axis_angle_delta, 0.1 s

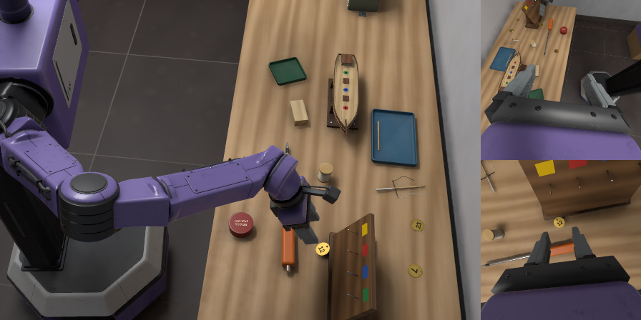R 646 -343 103, 41 -5 -91, -13 -99 0, 43. L 492 202 329, 5 -78 -63, -99 6 -16, 94. Base. Camera 485 -959 1170, 1 60 -80, 100 -1 1

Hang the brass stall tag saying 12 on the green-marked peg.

right position: 0.5 0.4 -2.9; rotation: 0.10 0.99 0.05 1.1
left position: 0.0 0.0 0.0
base: 0.0 0.0 0.0
